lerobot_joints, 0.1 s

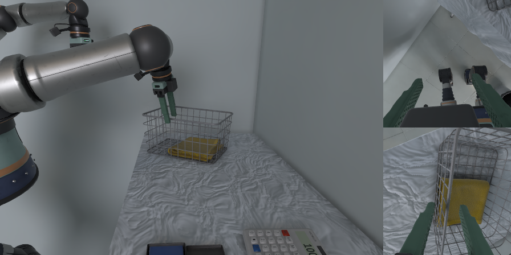R joints 111 36 -105 86 -85 76 -58, 559 -181 157, 30 3 -95, 91 30 30, 39. L joints 133 26 -106 91 128 -94 61, 405 105 272, 0 0 -100, 0 -100 0, 80. Torso joints 231. Camera -75 -805 361, 74 62 -26, 65 -76 3
{"right_j1.pos": 111.2, "right_j2.pos": 35.6, "right_j3.pos": -104.6, "right_j4.pos": 86.2, "right_j5.pos": -85.2, "right_j6.pos": 76.4, "right_j7.pos": -57.7, "right_grip.pos": 49, "left_j1.pos": 132.6, "left_j2.pos": 26.2, "left_j3.pos": -105.8, "left_j4.pos": 91.3, "left_j5.pos": 127.7, "left_j6.pos": -94.2, "left_j7.pos": 61.1, "left_grip.pos": 100, "t1.pos": 231.5}

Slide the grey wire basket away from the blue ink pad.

{"right_j1.pos": 109.1, "right_j2.pos": 35.2, "right_j3.pos": -105.2, "right_j4.pos": 85.5, "right_j5.pos": -86.5, "right_j6.pos": 74.5, "right_j7.pos": -57.7, "right_grip.pos": 49, "left_j1.pos": 132.6, "left_j2.pos": 26.3, "left_j3.pos": -105.8, "left_j4.pos": 91.3, "left_j5.pos": 127.7, "left_j6.pos": -94.2, "left_j7.pos": 61.1, "left_grip.pos": 100, "t1.pos": 231.5}
